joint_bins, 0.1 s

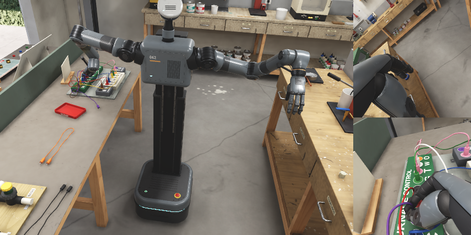R joints -16 106 -121 100 -18 -27 -41, -270 -670 83, -1 -73 -68, -97 18 -18, 0, tips 15 41 123, 24 50 123, 6 45 64, -13 42 57. L joints -30 65 65 106 86 -92 -12, 333 635 358, 0 0 -100, -100 0 0, 96, tips 17 13 122, 29 -106 123, 6 -107 125, -18 -107 121. Torso joints 756. Base. Camera 1568 227 1057, -82 -9 -56, -13 99 5

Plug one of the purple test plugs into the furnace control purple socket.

128 128 128 128 128 128 127 7 128 123 129 128 133 129 128 128 129 128 128 129 128 128 128 128 128 128 128 255 128 128 128 128 128 128 128 128 128 128 128 128 128 128 128 128
